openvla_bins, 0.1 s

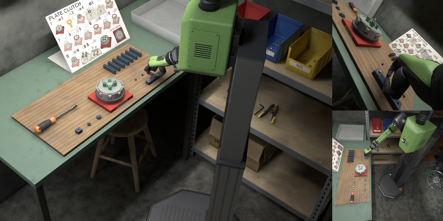R -63 -172 2244, -20 57 79, -95 -30 -2, 1, tips 18 34 107, 19 56 108, 6 44 68, -10 41 60. Base. Camera 2317, 4 -73 -69

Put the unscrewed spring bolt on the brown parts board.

128 128 128 130 126 127 1 128 128 128 128 128 128 128 128 128 128 128 128 128 128 128
